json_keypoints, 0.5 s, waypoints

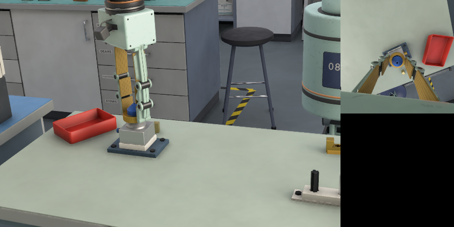R 773 -418 106, 0 0 -100, -53 -85 0, 59. Camera 1909 164 608, -85 -37 -38, -37 93 -6
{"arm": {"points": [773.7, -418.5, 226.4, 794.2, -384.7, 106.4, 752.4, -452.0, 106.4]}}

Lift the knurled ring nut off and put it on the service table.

{"arm": {"points": [775.7, -416.6, 266.2, 796.1, -389.2, 146.4, 761.2, -446.8, 146.2]}}
